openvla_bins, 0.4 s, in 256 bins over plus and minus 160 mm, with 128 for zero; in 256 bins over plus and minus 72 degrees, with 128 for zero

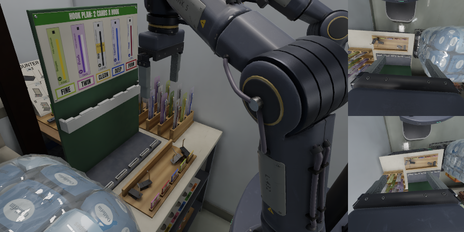R 170 -230 722, -7 84 53, -52 42 -74, 110. L -31 -77 516, -7 84 53, -52 42 -74, 110. Base. Camera 721, 8 -84 -54

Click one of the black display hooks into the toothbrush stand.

128 128 128 128 128 128 255 128 128 128 128 128 128 255 174 121 130
